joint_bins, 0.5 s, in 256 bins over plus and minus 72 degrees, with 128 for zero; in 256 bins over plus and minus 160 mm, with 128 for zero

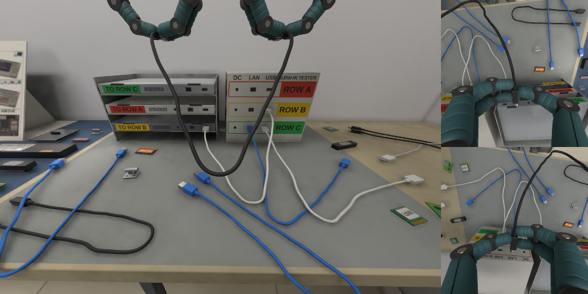R joints 108 53 -60 106 99 -101 -21, 458 -87 232, 6 1 -100, -16 99 1, 5, tips 0 -13 129, 12 9 130, -12 10 131. L joints 109 54 -61 106 98 -100 -21, 461 86 231, 7 -2 -100, 15 99 0, 5, tips 0 13 129, 12 -9 129, -12 -9 131. Torso joints 434. Base. Head 0 29. Camera 194 0 197, 88 0 -48, 0 -100 0

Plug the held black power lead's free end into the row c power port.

117 150 132 146 129 131 138 0 128 128 128 128 128 128 128 128 128 131 109 124 123 124 130 142 0 128 128 128 128 128 128 128 128 128 128 128 128 128 128 128
